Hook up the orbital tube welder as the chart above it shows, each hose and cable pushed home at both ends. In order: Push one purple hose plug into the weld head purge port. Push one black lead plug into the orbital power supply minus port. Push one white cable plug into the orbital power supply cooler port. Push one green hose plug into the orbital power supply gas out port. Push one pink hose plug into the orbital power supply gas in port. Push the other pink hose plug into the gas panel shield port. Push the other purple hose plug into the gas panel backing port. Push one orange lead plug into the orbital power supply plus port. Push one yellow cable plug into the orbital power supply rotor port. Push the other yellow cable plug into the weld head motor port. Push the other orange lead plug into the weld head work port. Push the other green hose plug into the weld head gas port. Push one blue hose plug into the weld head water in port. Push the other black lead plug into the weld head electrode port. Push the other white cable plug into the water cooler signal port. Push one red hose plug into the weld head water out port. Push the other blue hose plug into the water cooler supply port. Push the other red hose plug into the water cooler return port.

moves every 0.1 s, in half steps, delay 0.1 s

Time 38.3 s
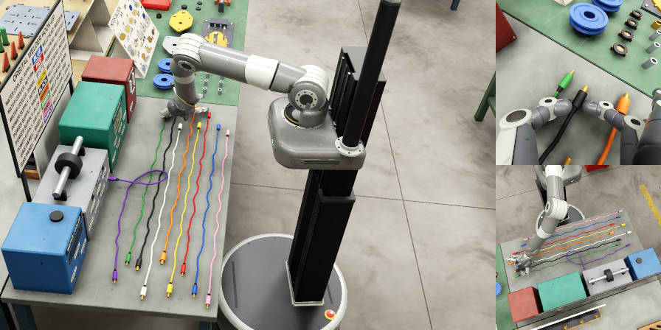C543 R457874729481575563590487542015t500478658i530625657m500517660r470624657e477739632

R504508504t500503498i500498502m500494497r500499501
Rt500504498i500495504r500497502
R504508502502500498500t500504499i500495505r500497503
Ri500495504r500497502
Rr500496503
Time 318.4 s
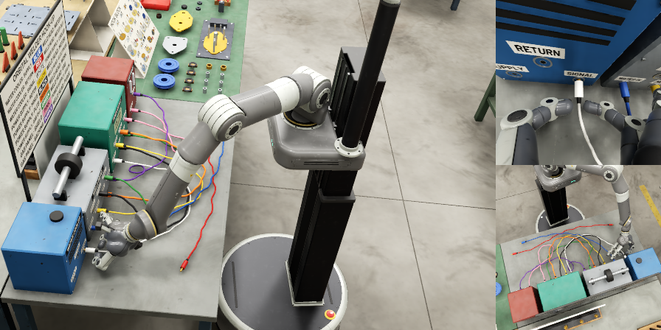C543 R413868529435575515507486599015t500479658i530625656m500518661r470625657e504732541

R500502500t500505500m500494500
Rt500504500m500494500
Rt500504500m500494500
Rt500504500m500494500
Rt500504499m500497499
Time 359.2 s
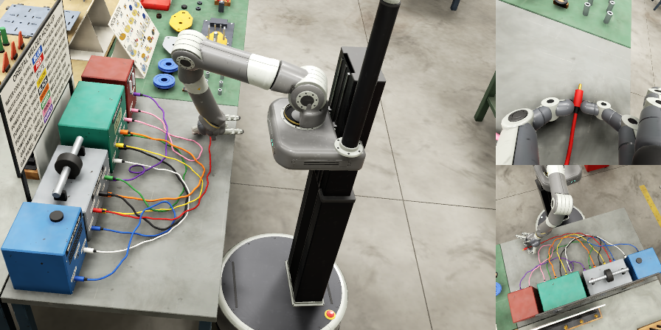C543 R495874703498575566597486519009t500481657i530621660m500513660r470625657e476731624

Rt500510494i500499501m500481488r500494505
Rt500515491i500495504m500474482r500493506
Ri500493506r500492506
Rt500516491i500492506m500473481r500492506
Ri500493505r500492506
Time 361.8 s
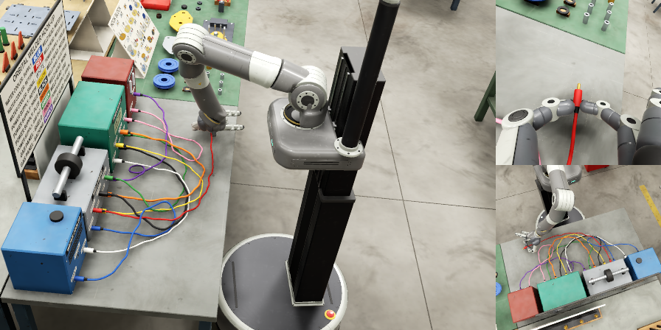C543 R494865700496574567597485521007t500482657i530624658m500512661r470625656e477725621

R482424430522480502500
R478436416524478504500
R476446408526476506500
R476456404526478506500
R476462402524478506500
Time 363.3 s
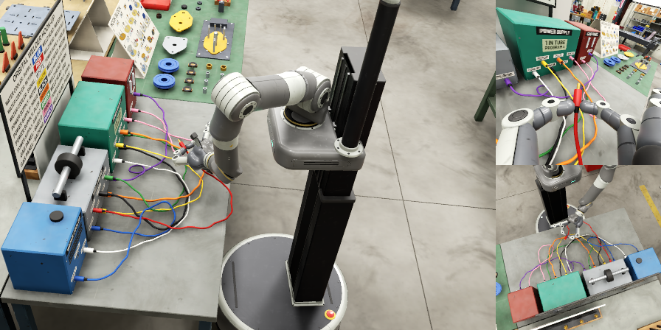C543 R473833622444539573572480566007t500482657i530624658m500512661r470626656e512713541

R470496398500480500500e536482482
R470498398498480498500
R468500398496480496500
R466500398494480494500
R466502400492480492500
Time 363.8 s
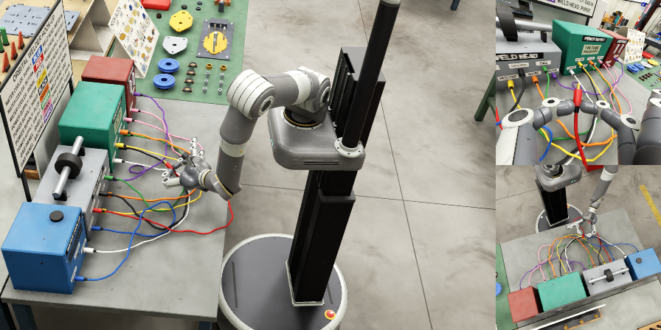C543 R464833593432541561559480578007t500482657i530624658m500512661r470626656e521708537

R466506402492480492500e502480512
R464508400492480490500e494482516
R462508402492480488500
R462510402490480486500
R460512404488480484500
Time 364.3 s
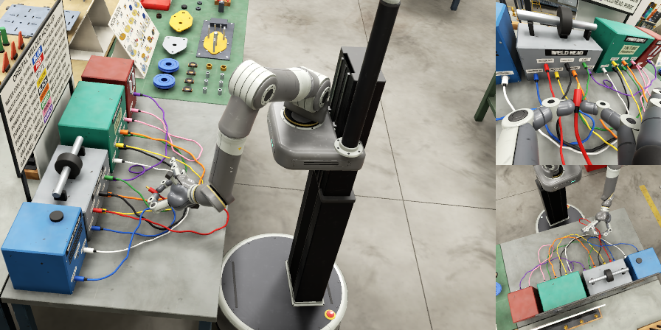C543 R454835564427552545541480589007t500482657i530624658m500512661r470626656e522702540

R456514404488480482500
R454518408490478480500
R452522410490478478500
R448524412490478478500
R442528416490478478500
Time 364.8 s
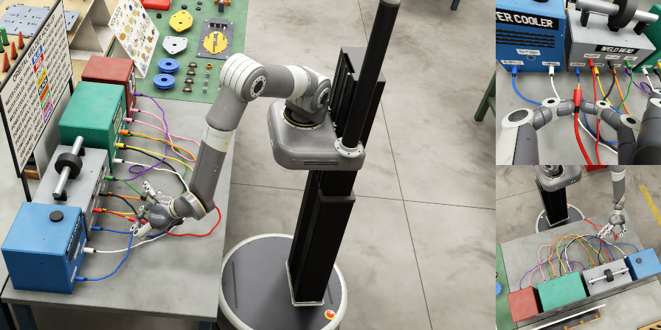C543 R442840537432568526520483596007t500482657i530624658m500512661r470626656e516701545

R440534420492478480500
R432538428494484486500e448552518
R428544438496492494500e452568508
R428546458498496498500
R434542476
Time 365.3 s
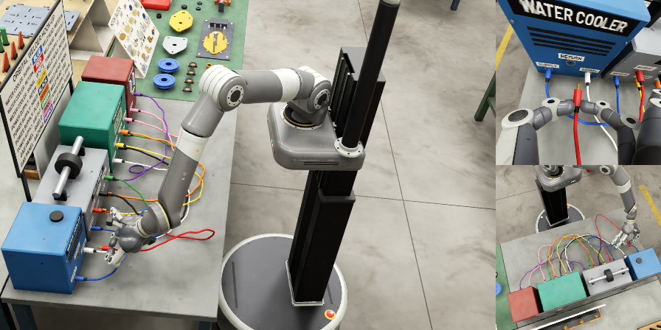C543 R424851517438577515505485599007t500482657i530624658m500512661r470626656e503713549

R452528492
R470516500
R486508502
hold
hold
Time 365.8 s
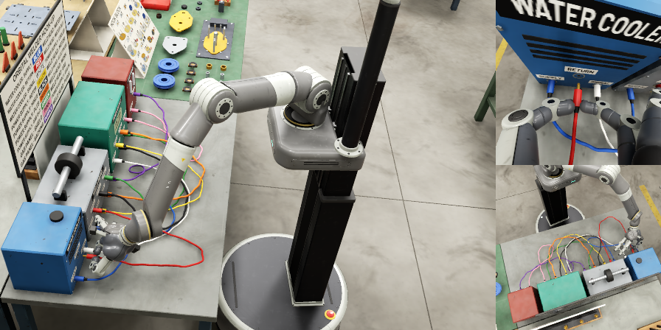C543 R414857515438577514504485599007t500482657i530624658m500512661r470626656e497725550

hold
R492498502498498502500
R486496500
R486496500500498500500
R486498500500498500500
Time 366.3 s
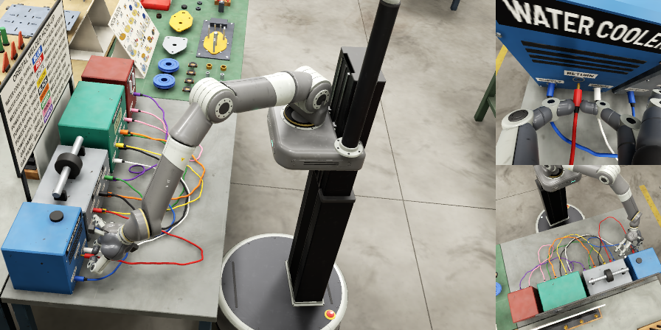C543 R412856515437577513503486599007t500482657i530624658m500512661r470626656e497725551

R488498502
R488498502
R488498500
R488500502
R486498502
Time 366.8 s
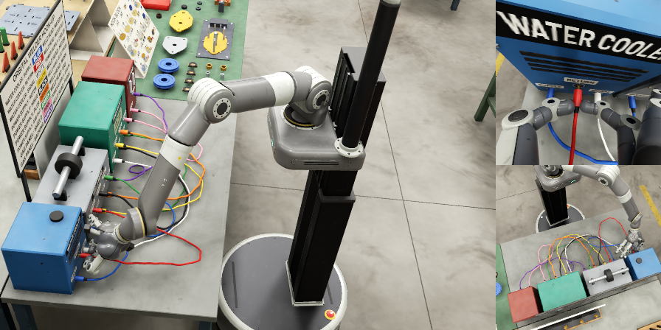C543 R409856515437577513503486599007t500482657i530624658m500512661r470626656e495726552

R484498502
hold
hold
hold
hold
Rt500510494i500502498m500482489r500501499
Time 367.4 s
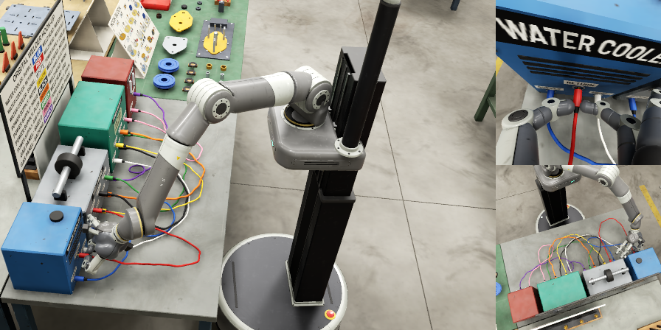C543 R408856515437577512503486599007t500482657i530624658m500512661r470626656e495727552

R494500502t500502499i500501500m500496498r500501500
R498500502t500499500m500501500
R504502500500502502500t500497500m500503500
R510504500500504502500t500496500i500501499m500504500r500501499
R518504500500504504500
R518502500500504504500t500500501i500502498m500504500r500501500
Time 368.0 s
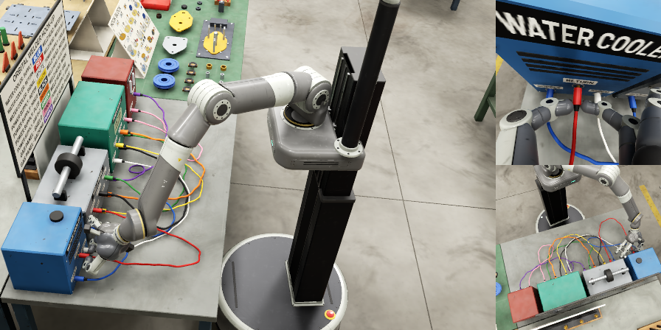C543 R410856515436576514505486599013t500479657i530622659m500515661r470625657e496727551

R516502498t500502500m500502499r500500499
R508502500500502502500r500499500
Ri500504497r500501500
hold
hold
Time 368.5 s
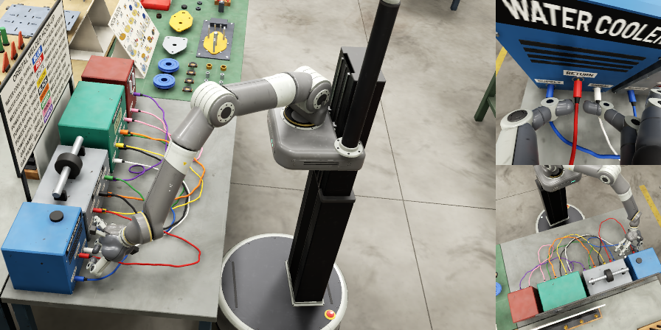C543 R412857515435575515507487599014t500480657i530623659m500517660r470625656e498726549

R500502500t500504501m500495500r500499501
hold
R500502500t500504500m500495500
Rt500504500m500495500
Rt500504500m500495500
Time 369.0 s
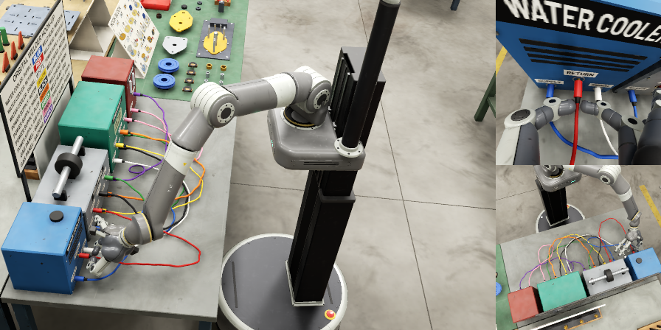C543 R412857515435575515507487599005t500484658i530625657m500513660r470625657e498727549

Rt500504500m500495500
R500498502t500505500m500499500
R500496502t500500499m500498499
R496494502t500504497i500497503m500493496r500497502
R490494502i500494505r500494505
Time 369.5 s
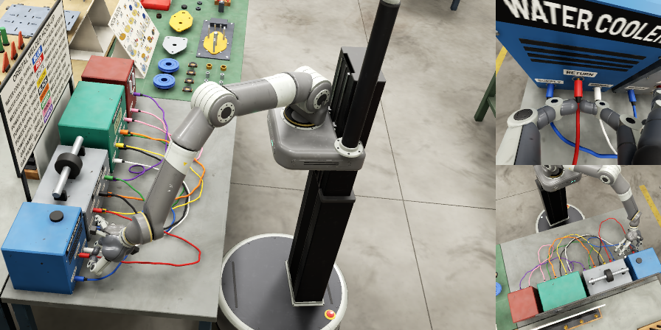C543 R412857515435575515507487599002t500486659i530625657m500511661r470625657e498726549

R486494502i500493506r500493506
R480496504m500492496
R476496506i500494505m500491496r500494505
R474498508t500506497i500495504m500490495
R472498508
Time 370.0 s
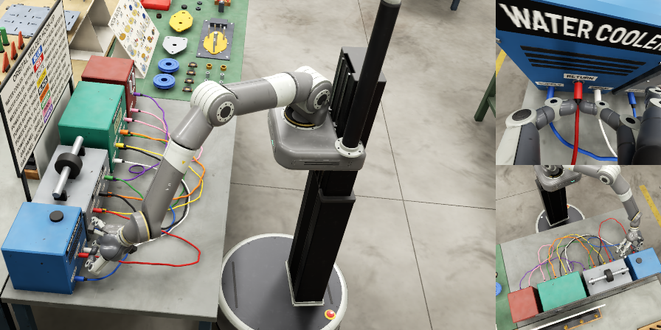C543 R411856515435575514506487599002t500485658i530616664m500511660r470616664e497727549

R470498508i500499501m500489495
R470498510t500507497m500488494
Rm500487494r500499500
Rt500508497i500502498m500486493
Rt500508496r500498501
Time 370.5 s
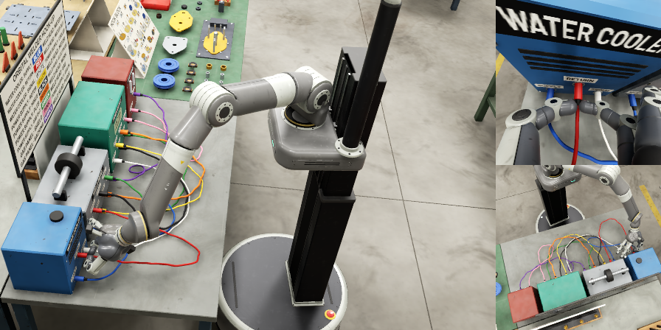C543 R410857515435575514506487599002t500486657i530615666m500511660r470613666e497727550

R478496508r500498501
Rt500501500i500503498m500495498r500502499
R480494508t500487506i500506495m500514506r500508494
R482488508t500477509i500507494m500528508r500512491
R486476508t500472509m500531509r500510492
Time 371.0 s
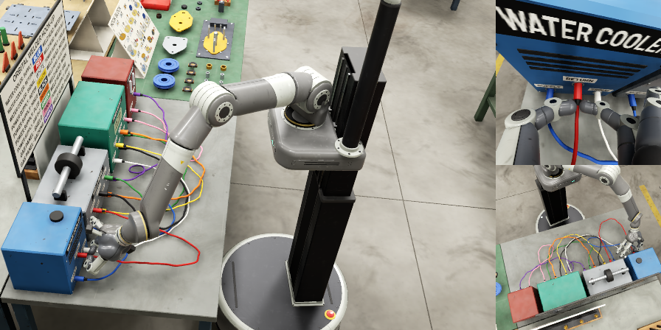C543 R410856515435575514506487599009t500484657i530620661m500516663r470616664e497727550

R494458504t500472509m500520504
R514450500t500483503i500505496m500507501
R534432498t500495501
R546418494
R554418496t500502500i500501499
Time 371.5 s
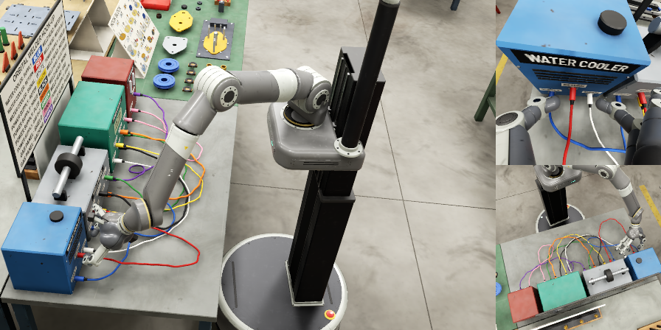C543 R413842516435574514507487599061t500457667i530624658m500541669r470624657e499716552

R560420498
R564422500t500500499
R568424500
R570428498
R572432496
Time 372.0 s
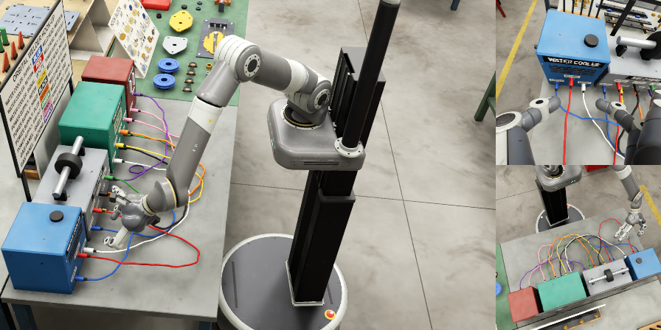C543 R431820515435574514506487599060t500457667i530625657m500541669r470624657e511694556

R570440496
R560450498
R542466500
R526482498
R512492498
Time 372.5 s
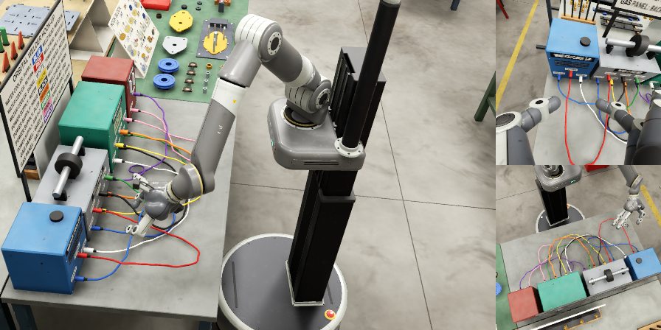C543 R446807514435574514507487599060t500457667i530625657m500541669r470624657e523680560

R504498500
hold
hold
hold
hold
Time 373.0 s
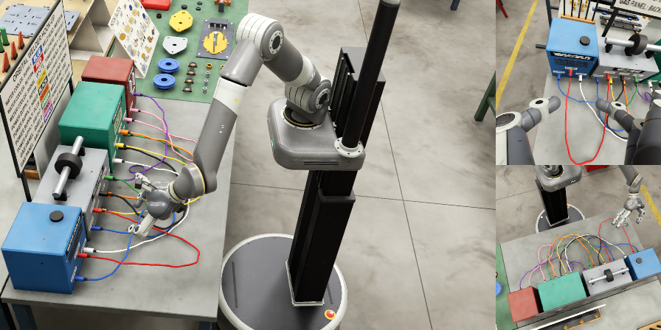C543 R447806514435575515507487599060t500457667i530625657m500541669r470624657e524679560

hold
hold
hold
hold
hold
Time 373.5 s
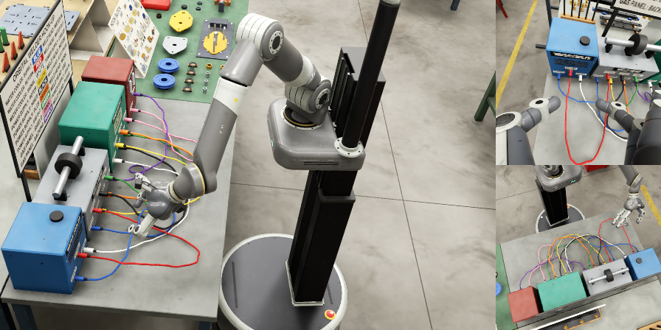C543 R447806514435575515507487599060t500457667i530625657m500541669r470624657e524680560

done
